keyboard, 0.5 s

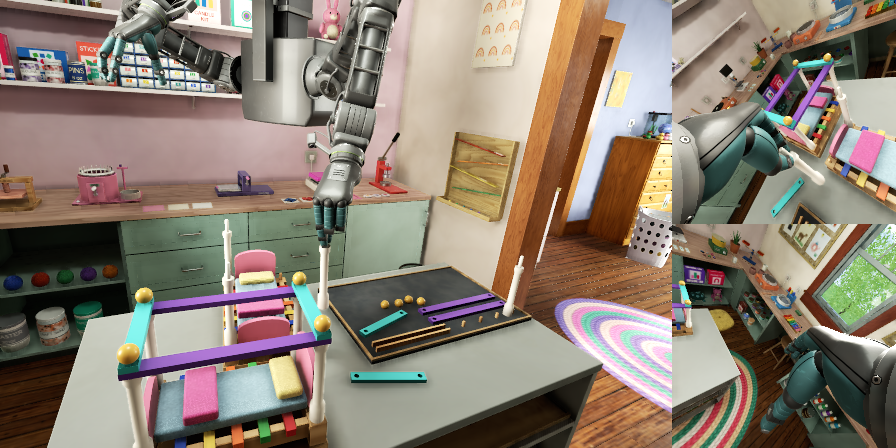R -448 -10 867, 0 100 0, -56 0 -83, 96, tips 15 -12 123, 21 106 124, 4 106 125, -13 107 122. L -3 243 599, 0 100 0, 24 0 97, 0, tips 15 -36 124, 16 -55 126, 7 -45 65, -11 -42 58. Base. Camera 507, 2 34 94, 100 -6 0

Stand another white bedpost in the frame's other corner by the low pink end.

L> a32 f24 s12 q1
